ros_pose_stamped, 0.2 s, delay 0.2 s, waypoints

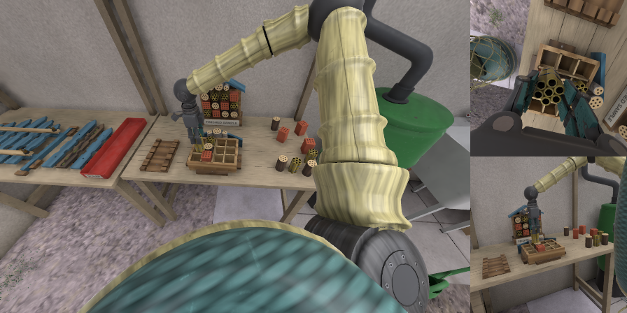R 712 -120 218, -1 -1 -100, 86 -51 0, 46. Head -26 49. Camera 120 -35 737, 58 -29 -76, -44 -90 0
pose: {position: {x: 0.7123, y: -0.1196, z: 0.2182}, orientation: {x: 0.868, y: 0.496, z: -0.004, w: 0.002}}
gripper: {position: 0.0461}
head: {pan: -0.455, tilt: 0.863}

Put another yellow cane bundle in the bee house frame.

pose: {position: {x: 0.7227, y: -0.0891, z: 0.1702}, orientation: {x: 0.867, y: 0.498, z: -0.003, w: 0.002}}
gripper: {position: 0.0407}
head: {pan: -0.453, tilt: 0.863}
